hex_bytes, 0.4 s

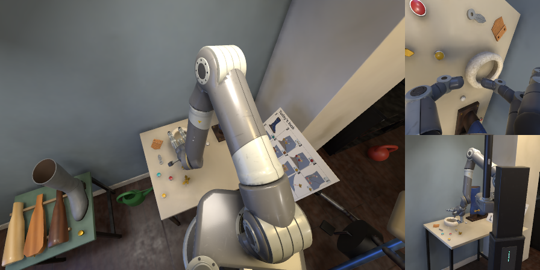R -100 907 440, -21 83 51, -41 -55 73, 34, tips 0 -30 158, 30 124 157, 0 27 161, -30 122 159. Base. Head 5 59. Camera 1005, 0 86 52, 100 0 0

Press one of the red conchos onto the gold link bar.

BC25D77D1B5F8AD744C73800800800800800800800800800800800800800800800800800
